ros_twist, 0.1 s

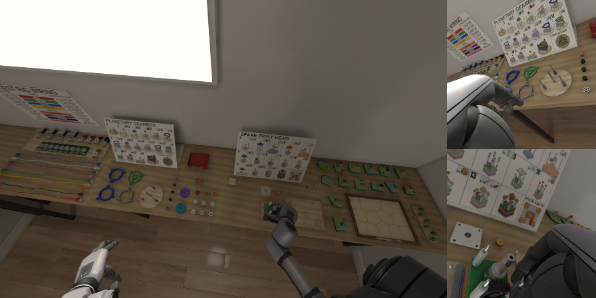R 224 -360 93, 4 -4 -100, 41 -91 5, 1, tips 15 39 124, 21 58 125, 5 52 125, -12 43 57, -28 40 51. L 369 320 271, 0 0 -100, -100 0 0, 96, tips 15 12 123, 26 -105 124, 5 -106 125, -16 -106 122, -40 -102 103. Base. Head -28 58. Camera 221 -32 961, 47 -25 -85, -47 -88 0

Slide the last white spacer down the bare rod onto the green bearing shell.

right_twist: {linear: {x: 0.000, y: -0.001, z: -0.020}, angular: {x: 0.00, y: 0.00, z: 0.00}}
right_gripper: {position: 0.000}
right_thumb: {thumb_x: 0.000, thumb_y: 0.000, thumb_z: 0.000}
right_index: {index_x: 0.000, index_y: 0.000, index_z: 0.000}
right_middle: {middle_x: 0.000, middle_y: 0.000, middle_z: 0.000}
right_ring: {ring_x: 0.000, ring_y: 0.000, ring_z: 0.000}
right_little: {little_x: 0.000, little_y: 0.000, little_z: 0.000}
left_twist: {linear: {x: 0.000, y: 0.000, z: 0.000}, angular: {x: 0.00, y: 0.00, z: 0.00}}
left_gripper: {position: 0.096}
left_thumb: {thumb_x: 0.000, thumb_y: 0.000, thumb_z: 0.000}
left_index: {index_x: 0.000, index_y: 0.000, index_z: 0.000}
left_middle: {middle_x: 0.000, middle_y: 0.000, middle_z: 0.000}
left_ring: {ring_x: 0.000, ring_y: 0.000, ring_z: 0.000}
left_little: {little_x: 0.000, little_y: 0.000, little_z: 0.000}
cmd_vel: {linear: {x: 0.000, y: 0.000}, angular: {z: 0.00}}
head: {pan: 0.00, tilt: 0.00}
